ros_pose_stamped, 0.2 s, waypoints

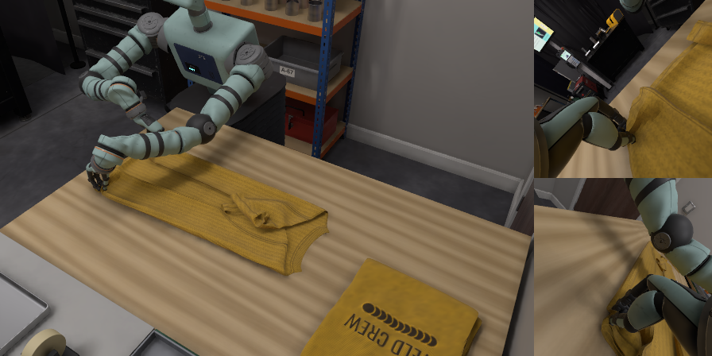R 454 81 16, 0 0 -100, -8 100 0, 1, tips 12 26 105, 18 39 105, 4 41 105. L 692 99 16, 0 0 -100, -9 100 0, 0, tips 13 -31 105, 17 -45 104, 2 -42 107. Base. Camera 1249 1090 923, -62 -44 -65, -59 81 1
right_pose: {position: {x: 0.4537, y: 0.0813, z: 0.0157}, orientation: {x: -0.043, y: 0.999, z: 0.002, w: 0.000}}
right_gripper: {position: 0.0014}
right_thumb: {thumb_x: 0.0120, thumb_y: 0.0261, thumb_z: 0.1051}
right_index: {index_x: 0.0179, index_y: 0.0394, index_z: 0.1046}
right_middle: {middle_x: 0.0044, middle_y: 0.0410, middle_z: 0.1050}
left_pose: {position: {x: 0.6920, y: 0.0992, z: 0.0159}, orientation: {x: -0.046, y: 0.999, z: 0.000, w: 0.000}}
left_gripper: {position: 0.0001}
left_thumb: {thumb_x: 0.0127, thumb_y: -0.0312, thumb_z: 0.1051}
left_index: {index_x: 0.0167, index_y: -0.0455, index_z: 0.1044}
left_middle: {middle_x: 0.0023, middle_y: -0.0423, middle_z: 0.1068}
base: {forward: 0.0000, left: 0.0000, turn_left: 0.000}

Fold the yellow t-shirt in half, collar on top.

right_pose: {position: {x: 0.4542, y: 0.0806, z: 0.0117}, orientation: {x: -0.043, y: 0.999, z: 0.002, w: 0.000}}
right_gripper: {position: 0.0000}
right_thumb: {thumb_x: 0.0170, thumb_y: 0.0606, thumb_z: 0.0884}
right_index: {index_x: 0.0146, index_y: 0.0191, index_z: 0.0925}
right_middle: {middle_x: 0.0042, middle_y: 0.0313, middle_z: 0.0993}
left_pose: {position: {x: 0.6927, y: 0.0994, z: 0.0123}, orientation: {x: -0.046, y: 0.999, z: 0.000, w: 0.001}}
left_gripper: {position: 0.0000}
left_thumb: {thumb_x: 0.0168, thumb_y: -0.0642, thumb_z: 0.0873}
left_index: {index_x: 0.0164, index_y: -0.0277, index_z: 0.0953}
left_middle: {middle_x: 0.0049, middle_y: -0.0282, middle_z: 0.0988}
base: {forward: -0.0006, left: 0.0005, turn_left: 0.001}
